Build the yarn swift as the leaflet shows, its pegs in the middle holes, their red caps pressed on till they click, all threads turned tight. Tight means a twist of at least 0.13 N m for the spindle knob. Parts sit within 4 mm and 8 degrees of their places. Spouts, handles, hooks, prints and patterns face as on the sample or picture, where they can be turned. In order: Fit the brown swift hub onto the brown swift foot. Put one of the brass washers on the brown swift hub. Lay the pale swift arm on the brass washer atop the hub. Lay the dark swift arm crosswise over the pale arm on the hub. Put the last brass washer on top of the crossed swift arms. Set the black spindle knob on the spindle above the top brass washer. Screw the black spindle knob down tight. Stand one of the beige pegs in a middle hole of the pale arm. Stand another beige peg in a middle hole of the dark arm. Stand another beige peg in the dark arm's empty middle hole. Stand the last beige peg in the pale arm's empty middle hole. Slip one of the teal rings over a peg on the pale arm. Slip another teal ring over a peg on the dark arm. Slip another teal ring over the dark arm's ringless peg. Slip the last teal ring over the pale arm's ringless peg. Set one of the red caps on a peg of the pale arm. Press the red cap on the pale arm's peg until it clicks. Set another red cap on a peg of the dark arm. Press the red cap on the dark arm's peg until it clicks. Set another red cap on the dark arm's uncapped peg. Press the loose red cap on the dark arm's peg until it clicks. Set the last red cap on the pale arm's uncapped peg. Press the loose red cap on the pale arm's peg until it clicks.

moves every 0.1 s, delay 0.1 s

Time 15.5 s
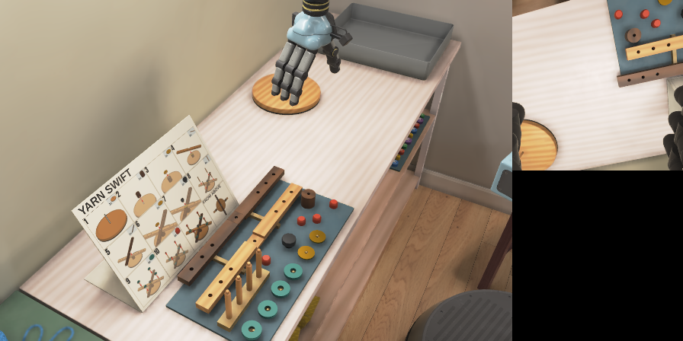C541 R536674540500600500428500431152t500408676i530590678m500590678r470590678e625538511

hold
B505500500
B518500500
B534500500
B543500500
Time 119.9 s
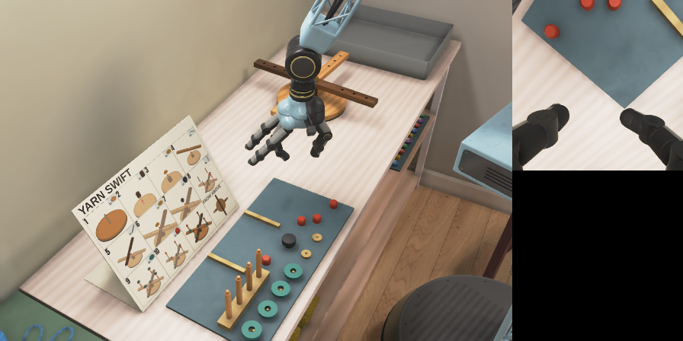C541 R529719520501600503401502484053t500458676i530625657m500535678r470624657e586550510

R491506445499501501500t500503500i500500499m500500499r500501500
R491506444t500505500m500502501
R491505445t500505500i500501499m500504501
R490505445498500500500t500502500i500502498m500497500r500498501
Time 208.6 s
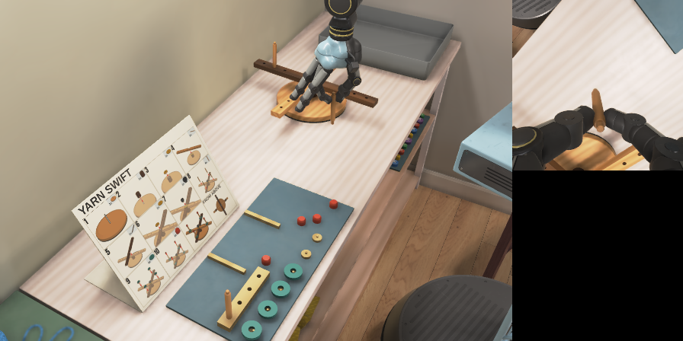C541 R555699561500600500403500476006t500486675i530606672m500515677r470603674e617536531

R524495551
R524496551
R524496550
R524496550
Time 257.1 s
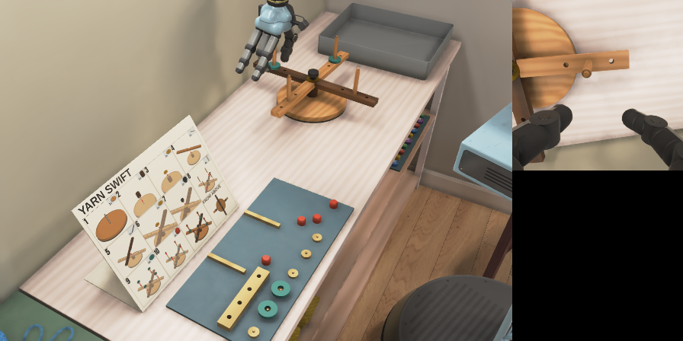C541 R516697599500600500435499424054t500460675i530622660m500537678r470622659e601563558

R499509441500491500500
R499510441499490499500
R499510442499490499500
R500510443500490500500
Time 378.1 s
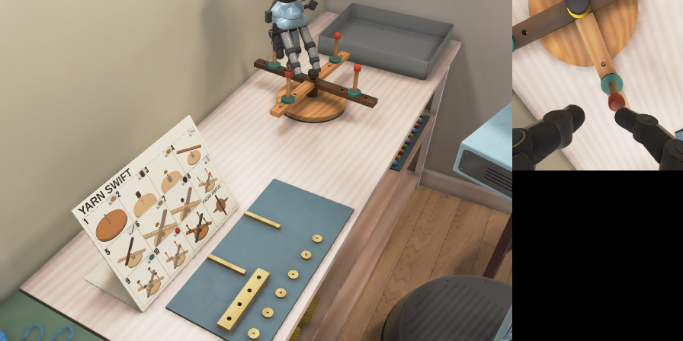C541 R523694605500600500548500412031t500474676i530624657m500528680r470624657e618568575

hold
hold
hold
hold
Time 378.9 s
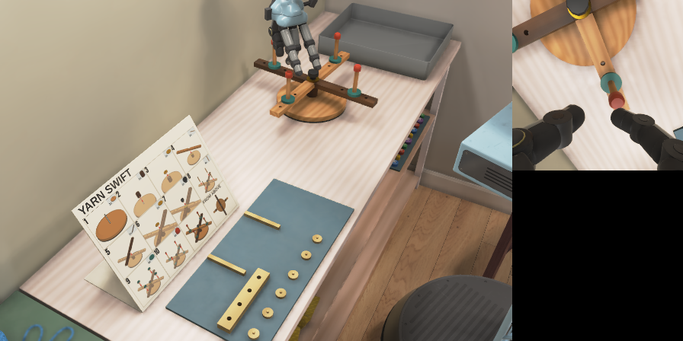C541 R522693605500600500548500413028t500474676i530625657m500525678r470624658e618567575

R500501500r500503497
Rr500503497
R500500500t500499500r500505496
R500496500t500496500m500504500
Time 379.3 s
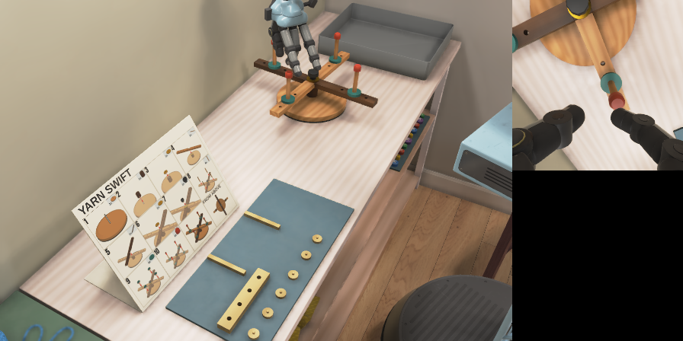C541 R522693605500600500548500413028t500474676i530625657m500525678r470621660e618567575

R500490499t500492500m500507500r500505496
R502480498t500490500m500510500
R505470497t500488500m500511500r500501499
R511468492t500488500m500512500
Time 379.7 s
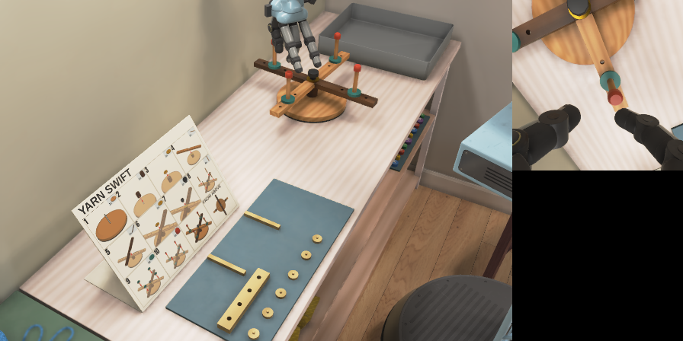C541 R522689604500600500548500412040t500468676i530625657m500531678r470624657e620565573

R518472486t500488500m500512500
R517480485
R512487490
R506495496
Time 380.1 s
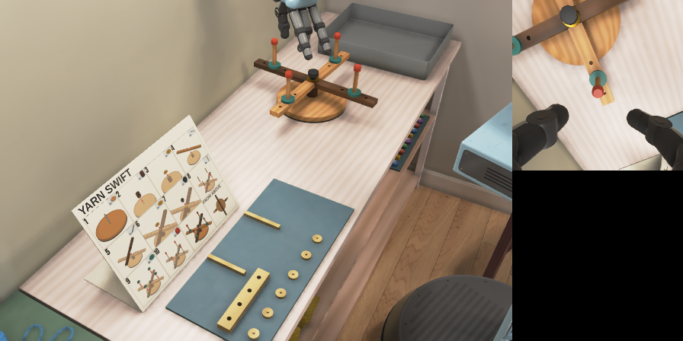C541 R529677600500600500548500413066t500455676i530625657m500544678r470625657e627555568

R502499499
hold
hold
hold
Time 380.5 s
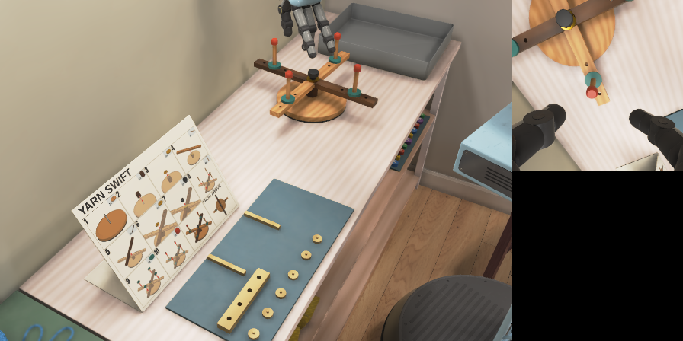C541 R530676599500600500548500412069t500453676i530625657m500545678r470625657e628554567

hold
hold
hold
hold
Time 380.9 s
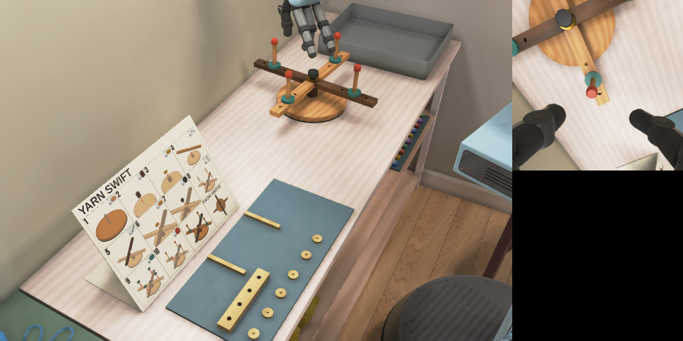C541 R530676599500600500548500413069t500453676i530625657m500545678r470625657e628554567

hold
hold
hold
hold
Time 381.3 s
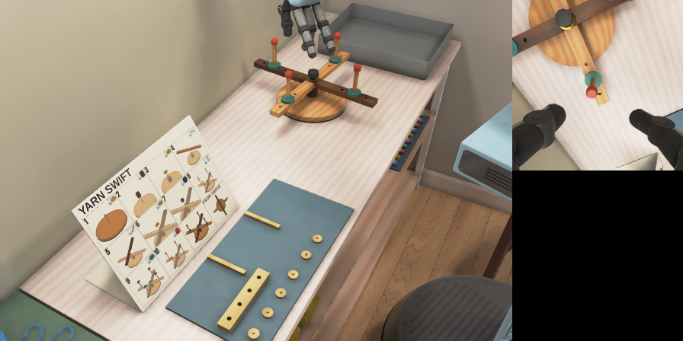C541 R530676599500600500548500413069t500453676i530625657m500545678r470625657e628554567

done
